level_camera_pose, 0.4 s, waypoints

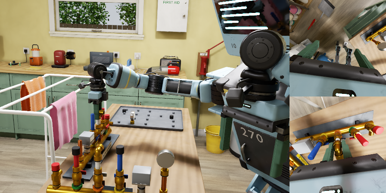R -201 383 1116, 1 100 0, 16 0 99, 24. L 213 233 464, 0 100 0, -50 0 87, 110. Base. Camera 556, 1 25 97, 100 -4 0
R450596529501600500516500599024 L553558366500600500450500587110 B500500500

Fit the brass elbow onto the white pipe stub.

R450595529501600500516500599038
